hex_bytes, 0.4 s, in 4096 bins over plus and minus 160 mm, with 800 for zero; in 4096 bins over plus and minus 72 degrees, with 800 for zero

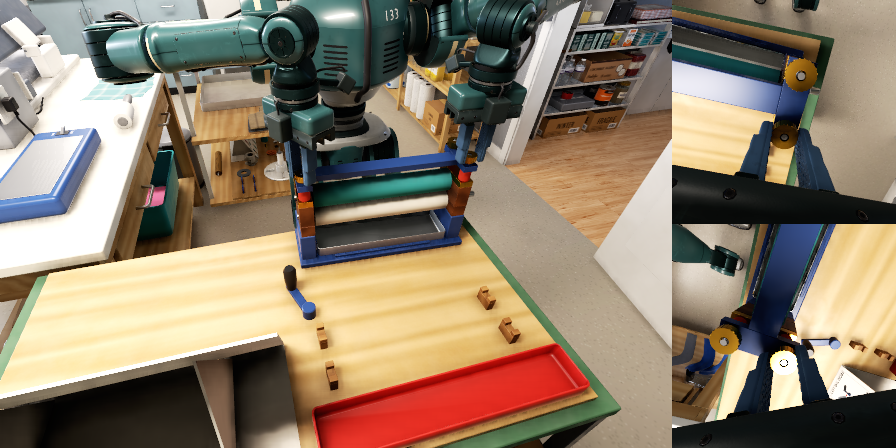R -58 329 506, 0 100 0, 71 0 -70, 25. L 236 328 562, 0 100 -1, 98 0 20, 25. Base. Camera 548, 0 66 75, 100 1 0

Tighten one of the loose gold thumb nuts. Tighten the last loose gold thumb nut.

8038088057FC805D9CE438087EF80280080BD6DE30800800800
